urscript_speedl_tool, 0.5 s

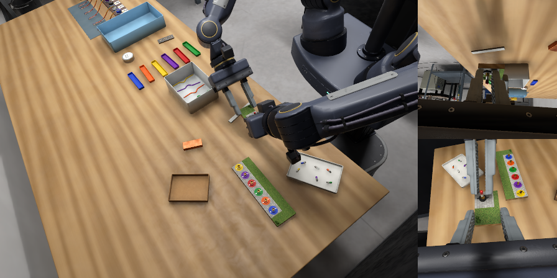R 23 581 478, 37 62 -69, -89 1 -47, 39. L 52 572 434, -25 70 67, -93 0 -36, 12. Camera 691, -11 83 54, 99 13 0

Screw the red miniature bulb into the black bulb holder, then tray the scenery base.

speedl(in_tool([0.000, 0.000, 0.000, 0.00, 0.00, 0.00]), a=5) # right
rq_move(187) # right
speedl(in_tool([-0.012, 0.000, 0.001, 0.01, 0.57, 0.00]), a=5) # left
rq_move(227) # left
